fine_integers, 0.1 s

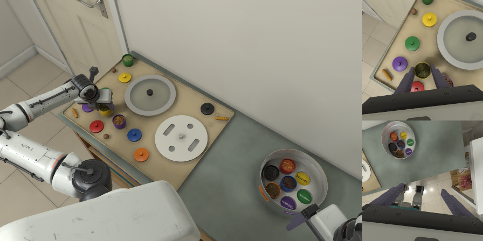R 416 -144 1155, 0 0 -100, 0 -100 0, 128. L 153 675 848, 15 28 -95, 88 -47 0, 53. Base. Camera 155 -80 1808, 22 48 -85, 89 -46 -3
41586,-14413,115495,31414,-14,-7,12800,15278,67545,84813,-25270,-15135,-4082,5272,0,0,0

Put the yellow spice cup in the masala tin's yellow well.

41565,-14432,115513,31419,-11,-6,12800,16456,66098,88375,-25314,-15088,-4092,4308,-18,-3,4
